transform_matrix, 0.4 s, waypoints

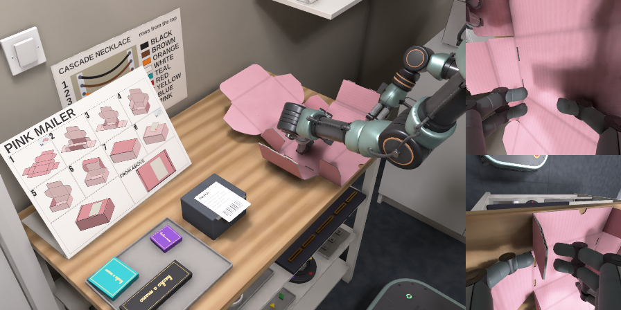R 401 -110 45, 21 44 -87, -10 90 43, 24, tips 0 -21 129, 12 20 131, -12 20 130. L 511 -3 33, 12 -71 -70, 11 71 -70, 36, tips 0 25 127, 12 -27 131, -12 -28 131. Base. Camera -62 987 927, 51 -56 -65, -75 -66 -1
right matrix: -0.972 -0.102 0.213 0.401 0.002 0.897 0.441 -0.110 -0.236 0.429 -0.872 0.045; gripper: 0.024; thumb: 0.000 -0.021 0.129; index: 0.012 0.020 0.131; middle: -0.012 0.020 0.130
left matrix: -0.987 0.108 0.115 0.511 -0.005 0.706 -0.708 -0.003 -0.158 -0.700 -0.697 0.033; gripper: 0.036; thumb: 0.000 0.025 0.127; index: 0.012 -0.027 0.131; middle: -0.012 -0.028 0.131
base: 0.000 0.000 0.000

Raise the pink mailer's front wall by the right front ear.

right matrix: -0.984 -0.076 0.161 0.380 0.003 0.898 0.440 -0.111 -0.178 0.433 -0.884 0.042; index: 0.012 0.021 0.131
left matrix: -0.990 0.100 0.096 0.504 -0.003 0.680 -0.733 -0.004 -0.139 -0.726 -0.673 0.018; gripper: 0.050; thumb: 0.000 0.039 0.132; index: 0.012 -0.028 0.131
